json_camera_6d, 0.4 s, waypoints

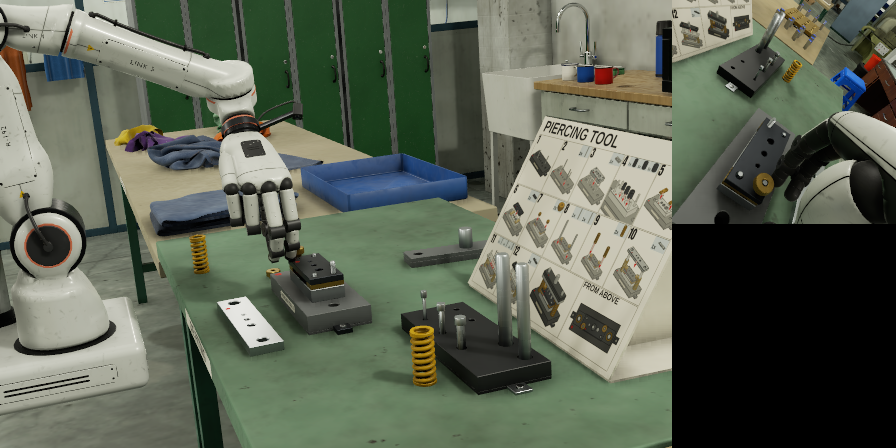R -97 37 1444, 10 96 25, 31 21 -93, 37, tips 22 37 177, 34 98 178, 8 93 177, -14 57 94, -30 55 84. Base. Camera 469, -9 -97 -24
{"arm": {"position": [-0.097, 0.037, 1.444], "rotation": [0.947, -0.164, 0.276, 0.307, 0.206, -0.929], "gripper": 0.037, "thumb": [0.022, 0.037, 0.177], "index": [0.034, 0.098, 0.178], "middle": [0.008, 0.093, 0.177], "ring": [-0.014, 0.057, 0.094], "little": [-0.030, 0.055, 0.084]}, "base": [0.000, 0.000, 0.000]}

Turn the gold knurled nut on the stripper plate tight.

{"arm": {"position": [-0.076, 0.042, 1.417], "rotation": [0.949, -0.156, 0.275, 0.304, 0.208, -0.930], "gripper": 0.037, "thumb": [0.021, 0.036, 0.177], "index": [0.034, 0.095, 0.178], "middle": [0.009, 0.096, 0.178], "ring": [-0.014, 0.057, 0.093], "little": [-0.030, 0.055, 0.084]}, "base": [0.000, 0.000, 0.000]}
